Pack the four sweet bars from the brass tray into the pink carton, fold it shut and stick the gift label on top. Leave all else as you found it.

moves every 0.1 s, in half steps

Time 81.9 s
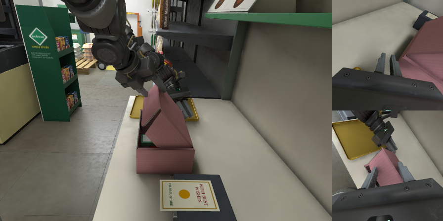C526 R495558397549572550587460472056e461478305 L527588414546553428415500447014e443512469

R499538496 L486504490
R497544499e493542494 L492500496500500500500
R497548497e491554493
R494546496500500500500e491548493
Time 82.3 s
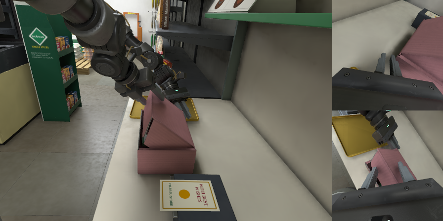C526 R493566396549571551587460473057e459486304 L525589413545553429415500447014e442512469

R488540496
R486532497
R490522497499500503497
R497510497
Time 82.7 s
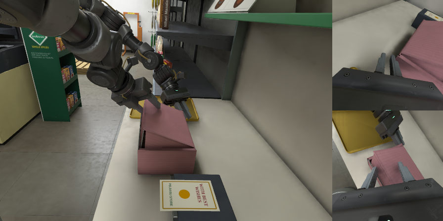C526 R491572396549571551587459473057e458491304 L525589413545553428415500447014e442512470

R501504497501500502496
hold
hold
hold
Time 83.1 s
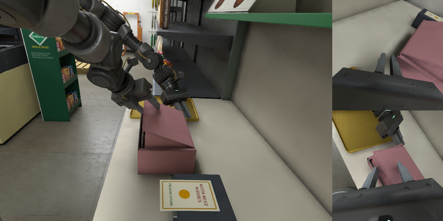C526 R491572396548571551587459474054e458491304 L525589413545553428415500447014e442512470

R497504499499502513500
R493506498496502525514
R491510499497500533500
R487514500497500537500
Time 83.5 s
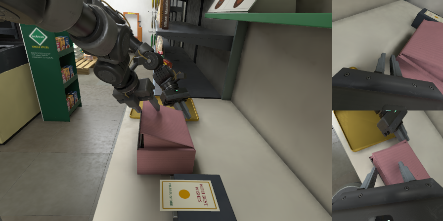C526 R489573396536579549593474474066e458490305 L525589413545553428415500447014e442512470

R485518499497500537500
R483520500499500532500
R485526501500500522500
R489528500
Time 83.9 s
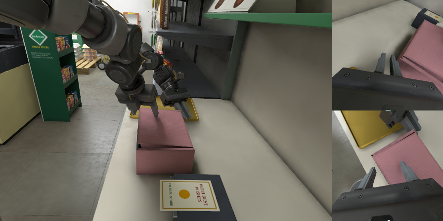C526 R487578396520585548596492474068e457492307 L525589413545553428415500447014e442512470

R494524500500500504500
R497518499
R500510500
hold
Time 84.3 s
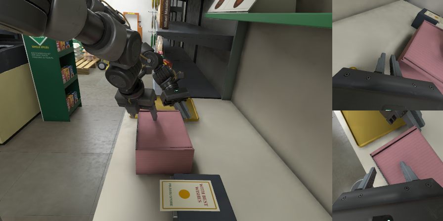C526 R486580396520585549596493474068e456494308 L525589413545553428415500447014e442512470

hold
R498488501
R496468500501500502462
R496444495503504501500
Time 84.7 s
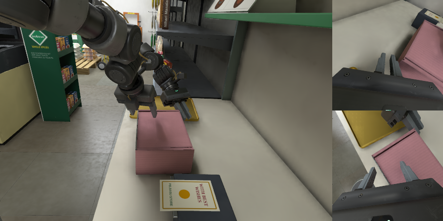C526 R485576396519585549596493474067e457492307 L525589413545553428415500447014e442512470

R495436487505508502500 L501498502
R493454477515514505500 L512490508
R493480464522520509500 L522480519
R495498457526524512500 L520458537503498501500
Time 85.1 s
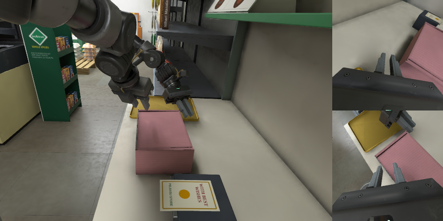C526 R484568390522580556593501462030e460490296 L528586416545553428415500447014e443511469

R496500456526526512500 L505436547503496503497
R495498459526524512500 L476430533507494506500
R492498460526524512500 L450436504509492507500
R493498460526524512500 L430450468512490508500
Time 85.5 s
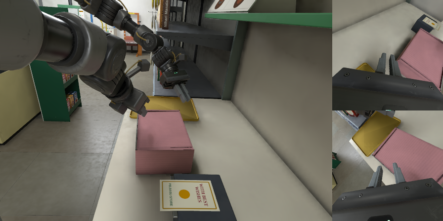C526 R483568382526571565583517448030e458499278 L522572421547559434419500442011e438500481

R495498459525526510500 L421466444512488510500
R498500456525526510500 L419474432513488512500
R498500456526524512500 L425476436512490510500e490480514
R496498456526524512500 L441480450509492507500e500484506
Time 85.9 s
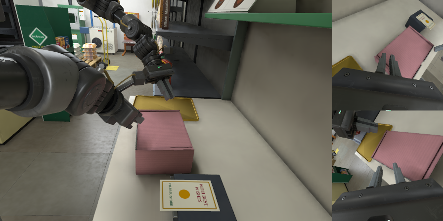C526 R483568373534561572571534438030e452508263 L506567408547568444424500435011e432495487

R495498459525524510500 L458486467507494506500
R495498459525526510500 L478492482
R497498458526526512500
R498500456526524512500
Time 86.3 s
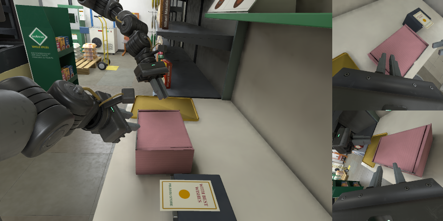C526 R482567364543550575555551434030e442517251 L502565405547571447425500434011e433494488

R498500456525524510500 L500502500
R496500455525526510500
R496498455525526510500
R498498454527526509500e451528465
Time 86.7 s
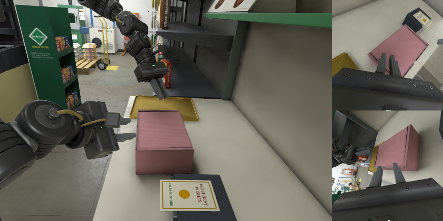C526 R481567354553540574539566436030e431524242 L502566405547570447425500434011e433494488

R498498454525524510500e453526471
R498498454525526510500e449526472
R498500454525526510500
R496500455525526510500
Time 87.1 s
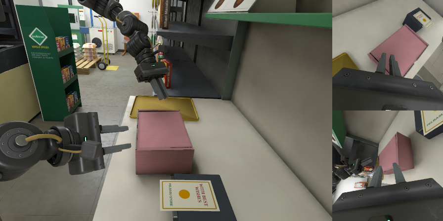C526 R481567344564531570522580444030e421529236 L502566405547570447425500434011e433494488

R496498456526524512500
R498498454526524512500
R500500453525526510500
R501504452525526510500
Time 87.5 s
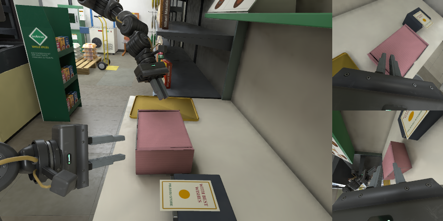C526 R480566336573525564508589455030e411534233 L502566405547570447425500434011e433494488

R507508455525526510500
R515516456525526510500
R522522457525526510500
R528526455525526510500
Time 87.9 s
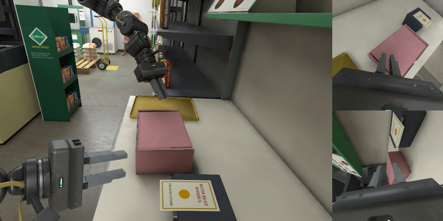C526 R483569326582520553494596473030e403538233 L502566405547570447425500434011e433494488

R531528456525526510500
R529528459525524510500
R526528460523522511500
R520522469518518508500e496508512
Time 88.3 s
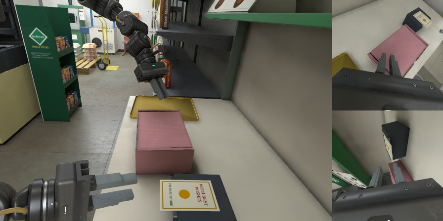C526 R490576316590518541483598495030e399542236 L502566405547570447425500434011e433494488

R516514479511514507500
R509508490
R502504495503502501500
hold
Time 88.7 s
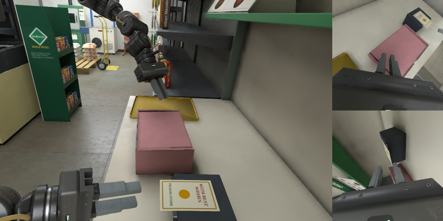C526 R491577314591518538481598499030e400542237 L502566405547570447425500434011e433494488

hold
R515506505499500496500
R534512511499500492500
R549516516500500489500
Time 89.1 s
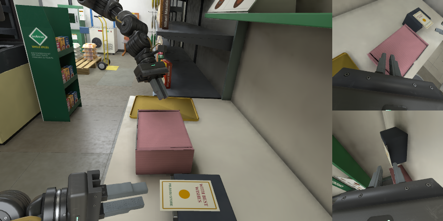C526 R496579316591515538484599499030e401543240 L502566405547570447425500434011e433494488

R552516519500500487500
R545512517500500489500
R535506515499500492470
R520504507
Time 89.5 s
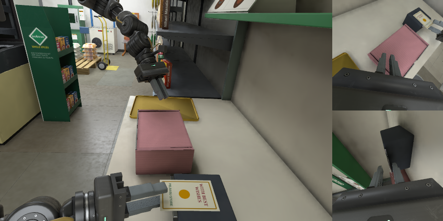C526 R505581319592508538492600499020e406546249 L502566405547570447425500434011e433494488

R508502504
hold
hold
hold
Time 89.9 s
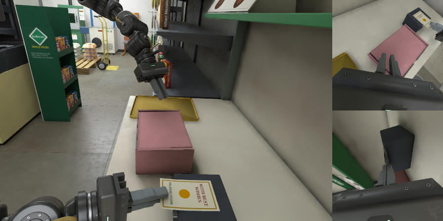C526 R505582319592508538491600499000e407546250 L502566405547570447425500434011e433494488

hold
hold
R497484499
R496466500
R491444499500500500500
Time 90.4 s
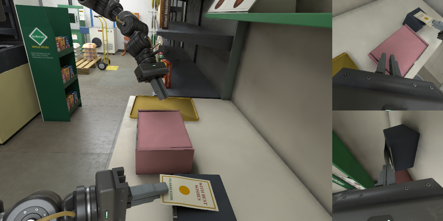C526 R504577319592509538491600499000e407545248 L502566405547570447425500434011e433494488

R489428504
R488428524e511488483
R486442548e516498509
R486466576500498500500
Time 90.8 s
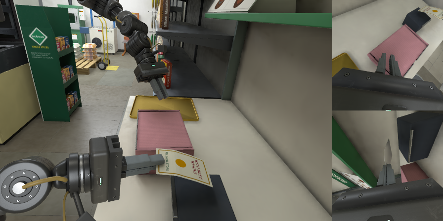C526 R502564326592509538491600499000e409543245 L502566405547571447425500434011e433494488

R485486596500496500500
R485498602502496499500
R484500600503496501500
R482500601
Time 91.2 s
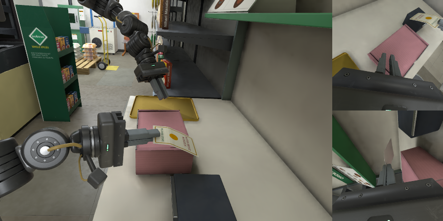C526 R499563347591509540491600500000e410548260 L502566405547570447425500434011e433494488

R482502601e508514585
R485502602500496500500e509508586
R486500599e504506584
R485500596499496503500
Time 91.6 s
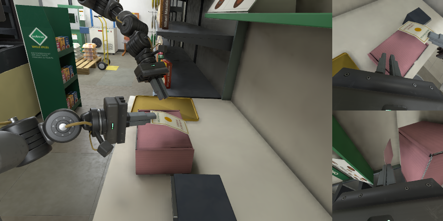C526 R496563368590509542491600499000e412550278 L502566405547571447425500434011e433494488

R484500589
R489498566501498502500
R492500546
R497500520
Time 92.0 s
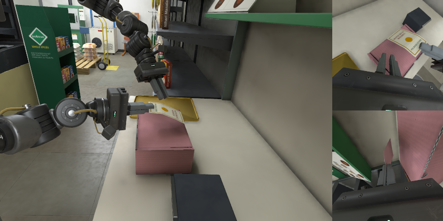C526 R494563382590510543490599499000e411550292 L502566405547570447425500434011e433494488

R498500507
hold
hold
R497514499500498504500
